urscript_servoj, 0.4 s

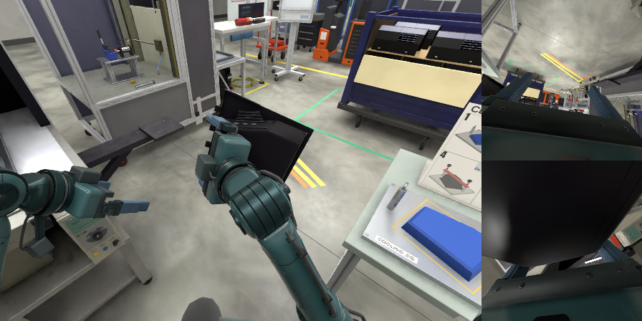R joints 17 -4 -38 131 -18 -72 -51, 474 2 304, 93 30 -20, -30 29 -91, 108. L joints 19 25 -3 128 46 -98 -5, 460 192 209, 55 -40 -74, 59 81 0, 110. Torso joints 475. Base. Head -9 40. Camera 113 -12 564, 76 -12 -64, -15 -99 0
servoj([0.2923, -0.0629, -0.6584, 2.2854, -0.3113, -1.2579, -0.8920]) # right
rq_move(4) # right
servoj([0.3336, 0.4320, -0.0575, 2.2391, 0.8000, -1.7113, -0.0892]) # left
rq_move(0) # left
set_torso([0.475])
set_base([0.000, 0.000, 0.0000])
set_head([-0.1512, 0.6902])

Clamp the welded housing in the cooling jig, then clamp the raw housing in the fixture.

servoj([0.2934, -0.0621, -0.6597, 2.2879, -0.3126, -1.2616, -0.8954]) # right
rq_move(46) # right
servoj([0.3330, 0.4319, -0.0578, 2.2421, 0.7992, -1.7121, -0.0878]) # left
set_base([0.039, -0.067, -0.2111])
